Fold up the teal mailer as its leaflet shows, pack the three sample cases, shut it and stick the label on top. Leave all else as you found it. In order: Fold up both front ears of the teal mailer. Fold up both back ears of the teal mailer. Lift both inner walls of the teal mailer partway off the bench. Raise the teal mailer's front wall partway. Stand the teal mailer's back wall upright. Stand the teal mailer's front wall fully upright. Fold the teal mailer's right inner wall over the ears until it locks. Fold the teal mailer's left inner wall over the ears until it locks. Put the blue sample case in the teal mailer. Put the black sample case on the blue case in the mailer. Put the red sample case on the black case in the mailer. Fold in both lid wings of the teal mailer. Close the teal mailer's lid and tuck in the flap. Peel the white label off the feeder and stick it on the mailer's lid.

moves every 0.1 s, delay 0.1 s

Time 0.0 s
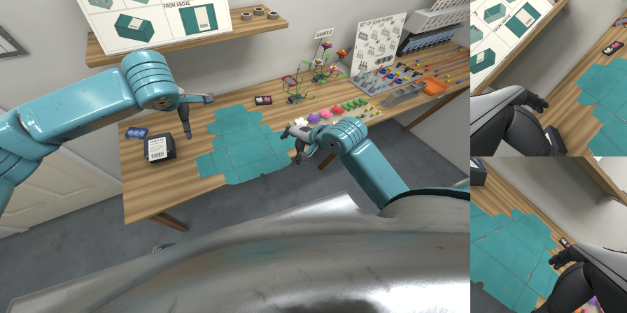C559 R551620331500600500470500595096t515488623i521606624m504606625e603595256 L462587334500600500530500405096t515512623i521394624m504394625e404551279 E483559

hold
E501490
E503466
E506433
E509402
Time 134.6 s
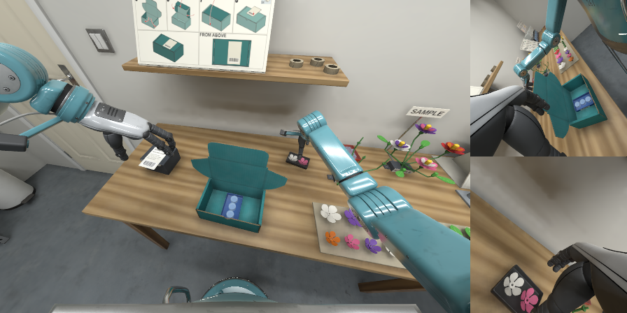C548 R574623374512599493547501588092t515493625i521601626m504600626e580585286 L446569314497599514402500482092t515507624i521400626m504400626e373547264 E500548

hold
hold
hold
R501513500
R502525500
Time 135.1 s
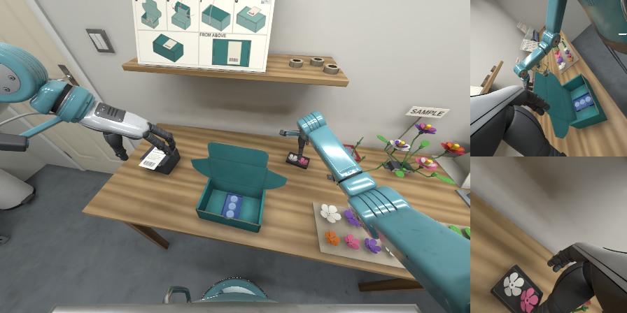C548 R574624374512599494547500588092t515493625i521601626m504600626e580585286 L446569314497599514402500482092t515507624i521400626m504400626e373547264 E500548

R501529500
R500525501
R500520500
R501517500
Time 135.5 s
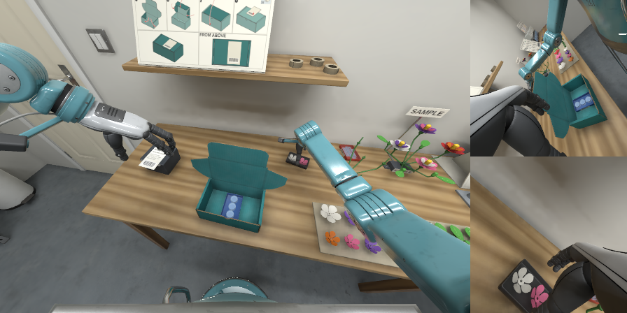C548 R575635374512599493547500588092t515493625i521601626m504600626e578587285 L446569314497599514402500482092t515507624i521400626m504400626e373547264 E500548

R500515500
R500514500
R500508500
hold
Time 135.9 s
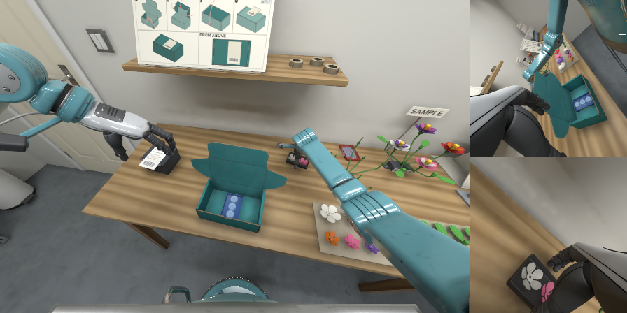C548 R575641374512599493547500588092t515493625i521601626m504600626e576588285 L446569314497599514402500482092t515507624i521400626m504400626e373547264 E500548

R500500500
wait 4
R500499500
hold
hold
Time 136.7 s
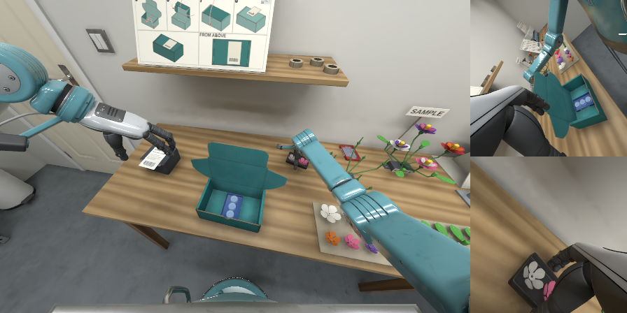C548 R575641374512599493547500588092t515493625i521601626m504600626e576588285 L446569314497599514402500482092t515507624i521400626m504400626e373547264 E500548

hold
Rt500504500i500495500m500495500
Rt500510500i500489500m500490500
Rt500510500i500489500m500489500
Rt500509499i500490499m500489499
Rt500509500i500489500m500489500
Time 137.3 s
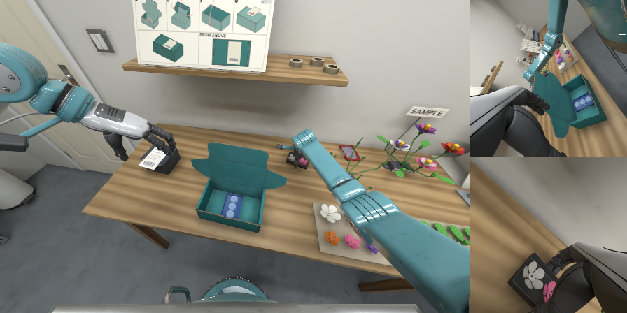C548 R575641374512599493547500588071t515503625i521589626m504589626e576588285 L446569314497599514402500482092t515507624i521400626m504400626e373547264 E500548

Rt500510500i500495500m500495500
Rt500506500i500496500m500499500
Rt501523498i500486499m500494499
Rt503538492i499475496m500487497
Rt503543490i499471495m500485497
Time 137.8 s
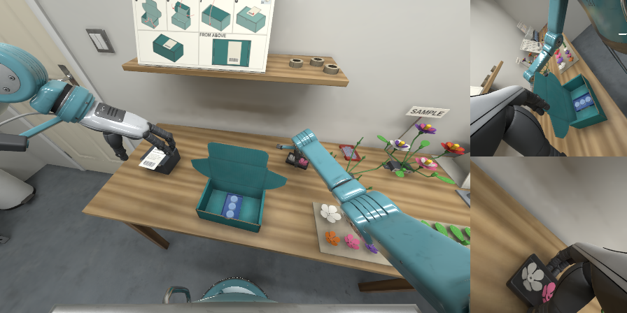C548 R575641374512599493547500588060t515509625i521584625m504584625e576588285 L446569314497599514402500482092t515507624i521400626m504400626e373547264 E500548

Rt503544488i499469493m500483496
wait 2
Rt503541490i499471494m500484497
Rt503537492i499474495m500485497
R499498500t502531495i500479497m500488498
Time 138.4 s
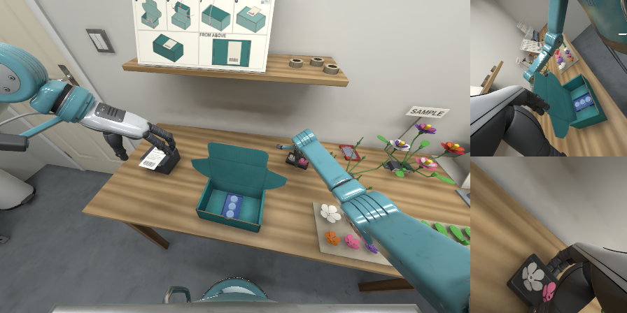C548 R575641374512599493547500588059t515509625i521583625m504584625e576588285 L446569314497599514402500482092t515507624i521400626m504400626e373547264 E500548

R499486500t502526497i500482498m500490499
R500473500t501523497i500484498m500491499
R501466501
R500466500t502529495i500481497m500489498
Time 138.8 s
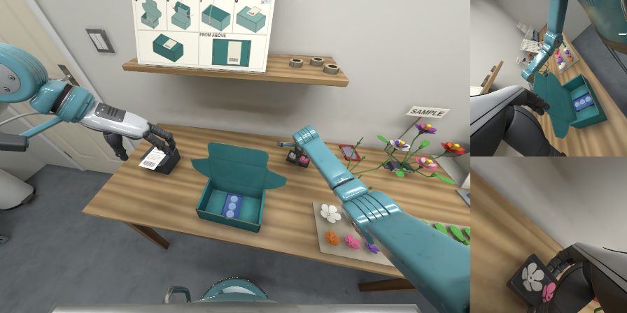C548 R575634374512599494547500588060t515508624i521583625m504584625e578587285 L446569314497599514402500482092t515507624i521400626m504400626e373547264 E500548

R500466500t503541491i499473495m501485497
R500468498500499500500t504544489i499471494m501484496
R498479490500492500500e516500494
R496492481500485500500t504544489
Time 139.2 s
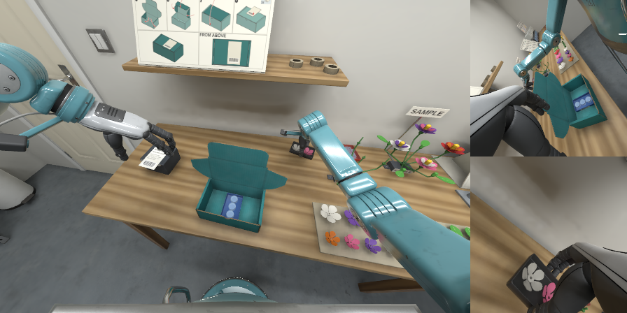C548 R575620374512599494545500589059t515509624i521583625m504583625e582585285 L446569314497599514402500482092t515507624i521400626m504400626e373547264 E500548

R496498476499482501500t503542490i500472495m500485497
R496499475499481502500t503539491i500474495m500486497
R496499475500480501500t502535493i500477496m500488497
R496499475500480501500t502531495i499480497m500489498
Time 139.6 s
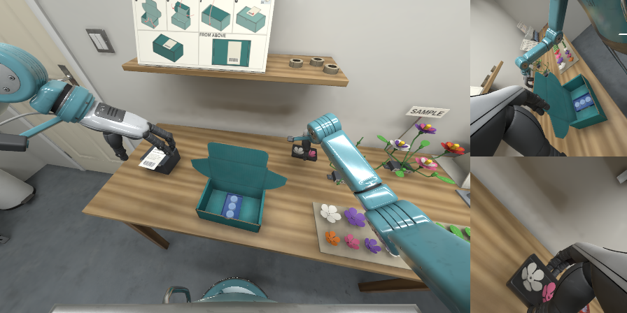C548 R573619364512599497521500598059t515508625i521583625m504583625e592589275 L446569314497599514402500482092t515507624i521400626m504400626e373547264 E500548

R496498475499481501500t502529496i499481498m500490499
R496499475499481502500t502527496i499482498
R496499476499481502500m500490498
R497498476500480501500t502531495i500480497m500489498
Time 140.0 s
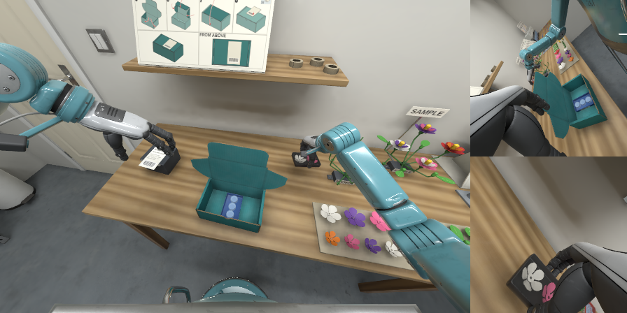C548 R571618353511599501493500600060t515508624i521583625m504584626e602590266 L446569314497599514402500482092t515507624i521400626m504400626e373547264 E500548

R496498476500480501500t502536493i500476496m500487497
R496499475499481501500t502539492i499474495m500486497
R496499475499481502500
R496499475499481502500
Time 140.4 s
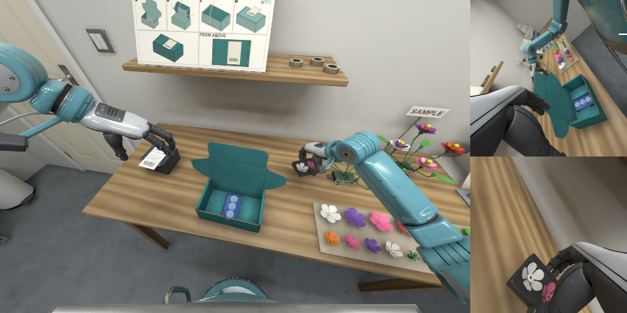C548 R569617343510599503465500594059t515509624i521583625m504583625e610588258 L446569314497599514402500482092t515507624i521400626m504400626e373547264 E500548

R496499474499481502500
R495499472499481501500t502537492i500476496m501487497
R494500468498481502500
R493500466497481502500t502536493
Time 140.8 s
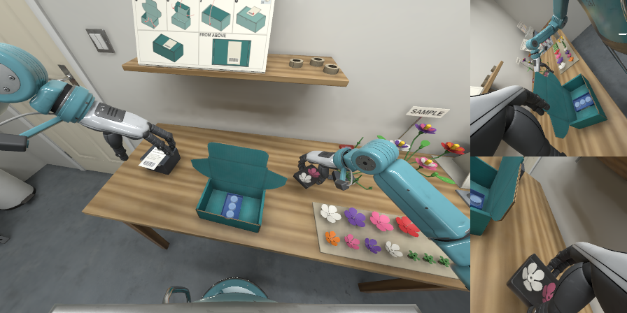C548 R567617330506600505438500578060t515508624i521583625m504583625e617583250 L446569314497599514402500482092t515507624i521400626m504400626e373547264 E500548

R493501465497481502500
R492501465497481502500
R492501465497481502500t502534494i499478497m500488498
R492501465496481502500
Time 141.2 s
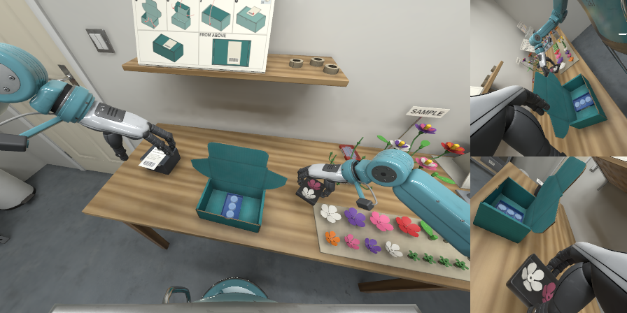C548 R564617317503600503421501561060t515508624i521583625m505583625e623578244 L446569314497599514402500482092t515507624i521400626m504400626e373547264 E500548

R492501465496481502500
R492500466497481502500
R489500470497481502500
R484499476497482502500
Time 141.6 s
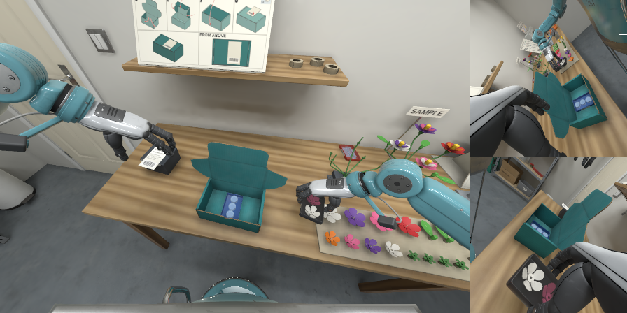C548 R561617303501600499407501537060t515508625i521583625m504583625e627573240 L446569314497599514402500482092t515507624i521400626m504400626e373547264 E500548

R471497484499487501500
R459495491501492500500
R452493499501496500500
R450492506502498500500
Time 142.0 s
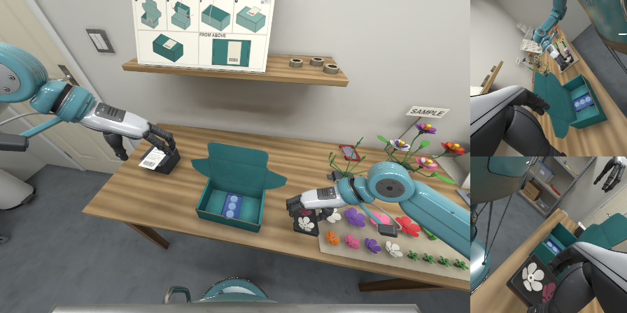C548 R547616296500600499402500520060t515508625i521583625m504583625e620582247 L446569314497599514402500482092t515507624i521400626m504400626e373547264 E500548

R450492509502498500500
R450493510502498499500
R450494512503499499500
R450496513505501500500
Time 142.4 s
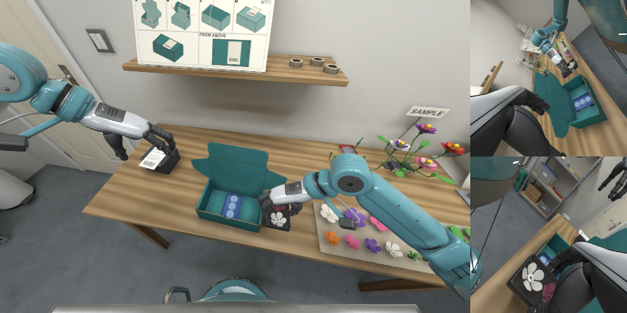C548 R526613300501600501402501518060t515508625i521583625m504583625e603591263 L446569314497599514402500482092t515507624i521400626m504400626e373547264 E500548

R450498515506502500500
R451500516506503499500
R451501517506504499500
R455501516506504499500
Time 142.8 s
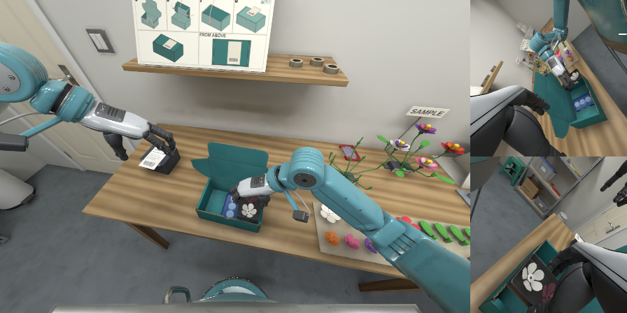C548 R506613307503600509402501521060t515508625i521583625m504583625e584595273 L446569314497599514402500482092t515507624i521400626m504400626e373547264 E500548

R471500510504502500500e472504508
hold
hold
hold
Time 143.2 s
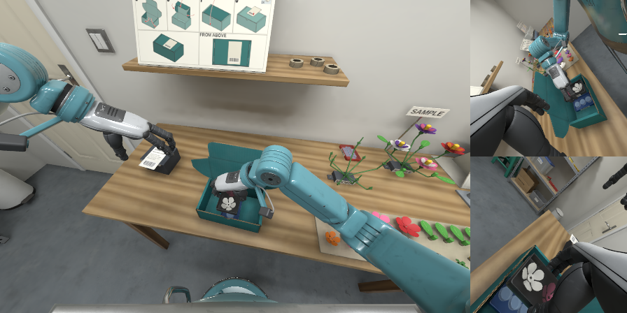C548 R496613310504599513403500523060t515508625i521583625m504583625e577596276 L446569314497599514402500482092t515507624i521400626m504400626e373547264 E500548

hold
R502509507t501535493i500477496
R503519513
R503527512
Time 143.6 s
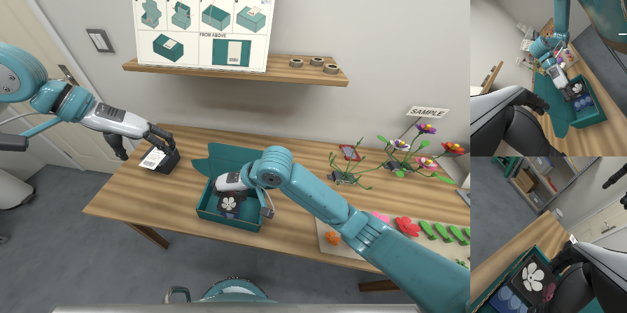C548 R496615312503599513403500523060t515508624i521583625m504583625e578597275 L446569314497599514402500482092t515507624i521400626m504400626e373547264 E500548

R501531506
R500534502
R500533501t503534494i499478497
R501525501501500500500
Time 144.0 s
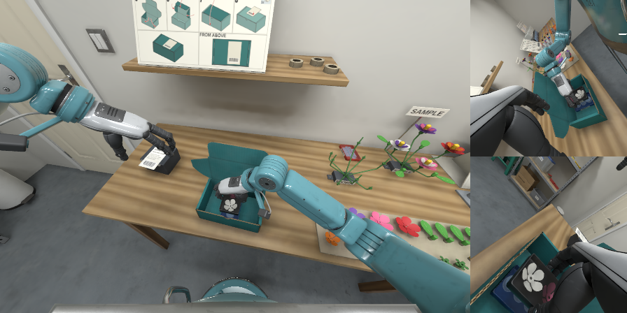C548 R497628315503599513403500523060t514508624i521583625m504583625e579599270 L446569314497599514402500482092t515507624i521400626m504400626e373547264 E500548

R501516500
R500511499
R500509500
R500505500
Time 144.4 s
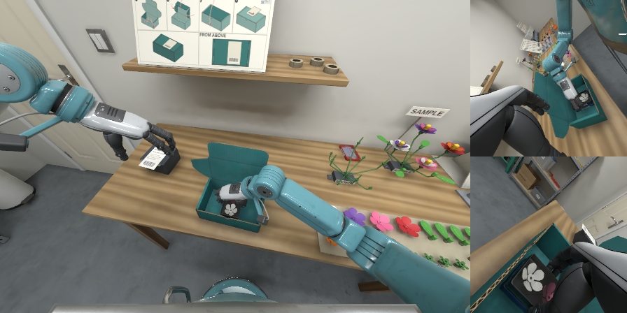C548 R497635315503599514403500523060t514508624i521583625m504583625e579601268 L446569314497599514402500482092t515507624i521400626m504400626e373547264 E500548

hold
hold
Rt501518499i500488499m500493499
Rt500499500i500499500m500499500
Ri500501500m500501500
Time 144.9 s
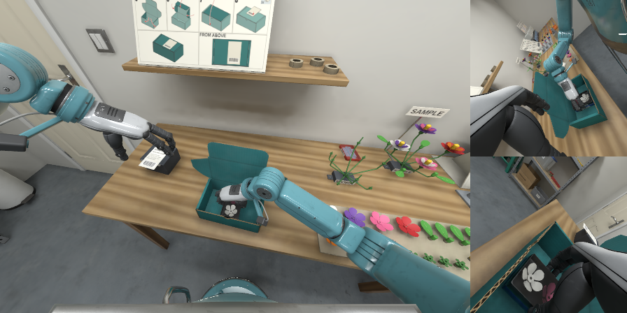C548 R497636315503599514403500523061t514507625i521583625m504583625e579601268 L446569314497599514402500482092t515507624i521400626m504400626e373547264 E500548

Rt500499500i500502500m500502500
Ri500503500m500503500
Rt500499500i500503500m500503500
Rt501493500i500508500m500508500
Rt501491500i500511500m500511500
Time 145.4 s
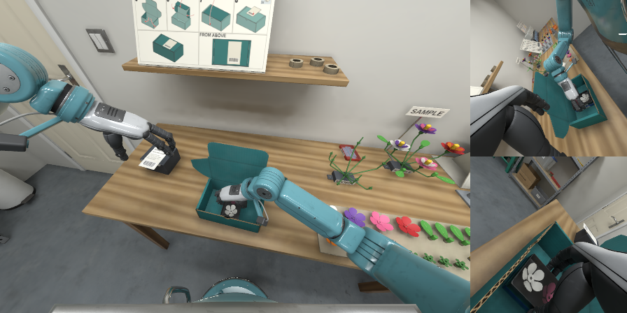C548 R497636315503599514403500523070t514503625i521589626m504589626e579601268 L446569314497599514402500482092t515507624i521400626m504400626e373547264 E500548

Ri500508500m500508500
Rt500498500
hold
hold
R500485499t500505500i500495500m500495500
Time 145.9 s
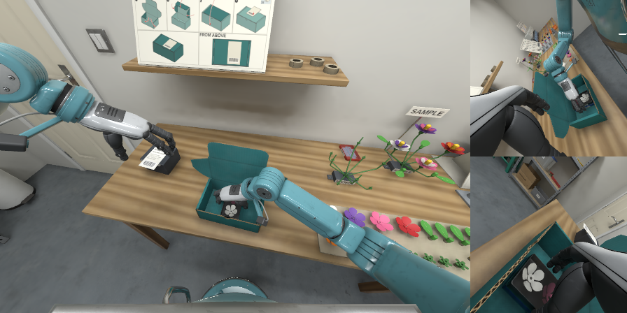C548 R497636315503599514403500523084t515497625i521597626m504597626e579601268 L446569314497599514402500482092t515507624i521400626m504400626e373547264 E500548

R500470498t500510500i500490500m500489500
R500463498t500511500i500489500m500488500
R502464496t500511500i500489500m500488500 L499501500500499500500
R512467491t500510500i500489500m500488500 L497503503500496498500
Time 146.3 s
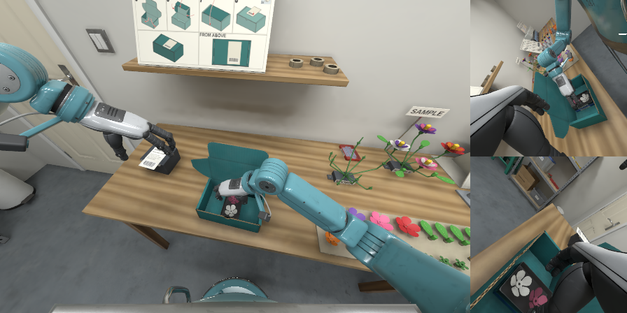C548 R497622314503599514403500523060t515509625i521584626m504584626e579598272 L446569314497599514402500481092t515507624i521400626m504400626e373547263 E500548

R524472484t500510500i500490500m500495500 L494506505500492497500
R533478481t500503500i500495500m500495500 L493508506500490496500
R538483480t500502500i500497500 L493509507501489496500
R542488483t500499500m500499500 L492509507501489496500
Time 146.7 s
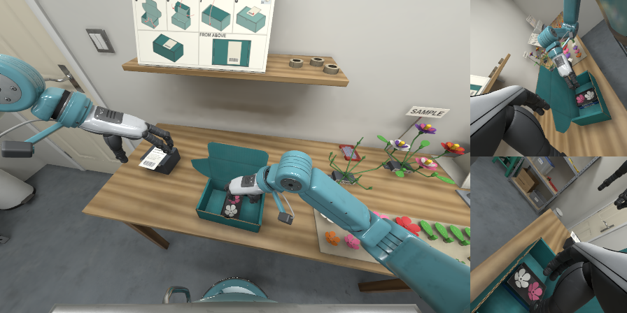C548 R509612307503599515403499523044t515516625i521575626m504576626e590595270 L444572317501599514405505469092t515507624i521400626m504400626e371548259 E500548

R544492486t501509499i500493499m500497499 L492509507501490496500
R545494488t500502500i500499500m500499500 L492508506500490496500
R546495489t500506499i500497499m500497499e541483472 L492509507500490496500
R546496489t500499500i500503500m500501500e540478469 L492509507500489497500
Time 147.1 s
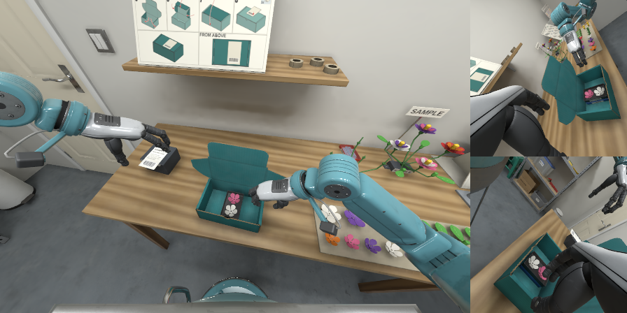C548 R528609301503599514403500523037t515521624i521572625m504574625e608589259 L440575320504599515411511455092t515507624i521400626m504400626e369547253 E500548

R546496490m500501500e540472467 L493509506501489497500
R546495492499500501500 L493508506501490496500
R546495496498501502500 L493509506500490496500
R546494503496502505500t500499500 L492509507500489496500
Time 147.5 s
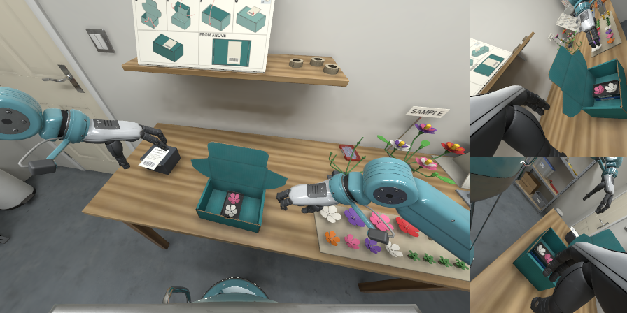C548 R547607298501599513403498524039t515520624i521574625m504574625e625575245 L437579323507598516420515442092t515507624i521400626m504400626e367546249 E500548

R543493509496502508500 L493508507501490496500
R528494508497502507500 L495505504501494498500
R511497504499501503500
hold
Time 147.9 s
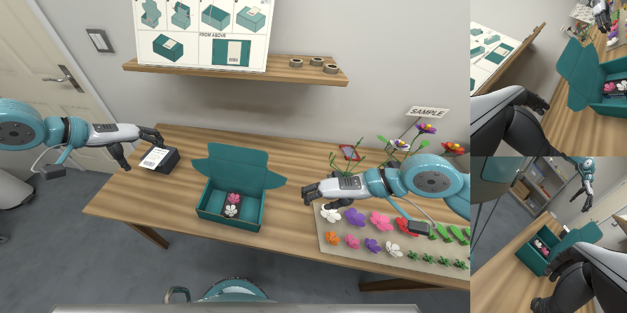C548 R559605301493599509404491526040t515520624i521574625m504574625e632562238 L435581324509598518426518435092t515507624i521400626m504400626e367546246 E500548

L500500500500500500500
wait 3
R499501499 L499500501
hold
hold
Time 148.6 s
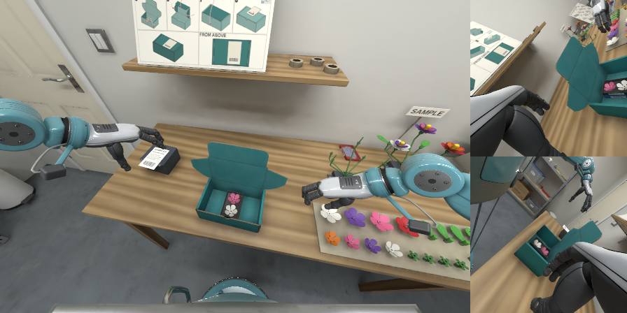C548 R559605300493599509404491526040t515520624i521574625m504574625e632562238 L435581324509598518426518435092t515507624i521400626m504400626e367546246 E500548

hold
hold
Le501508500
Le502513501
Le502516500
